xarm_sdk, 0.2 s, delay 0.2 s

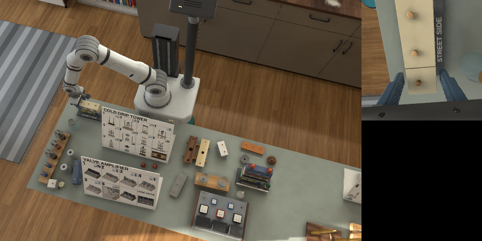R 168 -466 860, 0 0 -100, 100 0 0, 58. Base. Camera 824 285 2474, -39 -7 -92, -24 97 3
arm.set_servo_cartesian([168.4, -465.8, 859.5, -179.9, 0.1, 89.8])
arm.set_gripper_position(448)
base.move(0.0, 0.0, 0.0)

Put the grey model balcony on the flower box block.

arm.set_servo_cartesian([168.8, -465.8, 878.4, -179.9, 0.2, 90.1])
base.move(-0.1, 0.0, 0.0)
